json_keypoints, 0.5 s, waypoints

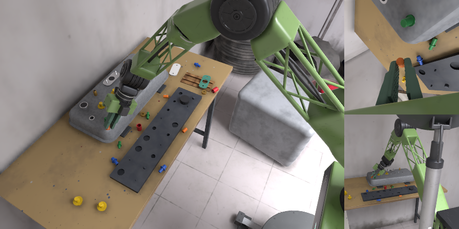R 962 174 124, 24 57 -79, -41 -68 -61, 13. Camera 459 569 933, 31 -55 -77, -87 -49 0
{"arm": {"points": [934.0, 105.8, 218.8, 969.0, 185.3, 134.3, 955.6, 162.7, 114.1]}}

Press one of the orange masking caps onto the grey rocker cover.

{"arm": {"points": [981.9, 60.8, 223.6, 988.3, 143.1, 135.9, 994.4, 127.5, 124.1]}}
